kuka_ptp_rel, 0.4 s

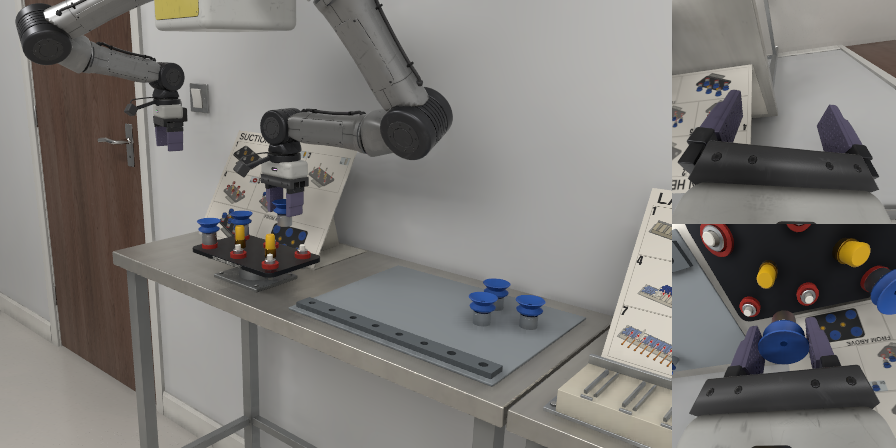R joints 34 17 -111 117 25 -89 -83, 125 -9 151, 0 0 -100, -26 97 0, 51. L joints -66 18 39 130 44 -76 -16, 24 474 231, 0 0 -100, 0 100 0, 94. Torso joints 675. Base. Camera -477 -1253 489, 49 83 -26, 86 -50 1

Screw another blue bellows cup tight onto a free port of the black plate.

R: PTP_REL {A1 1.47, A2 -6.65, A3 -4.84, A4 -6.25, A5 1.98, A6 3.15, A7 -11.69}
R: GRIP(41.0)
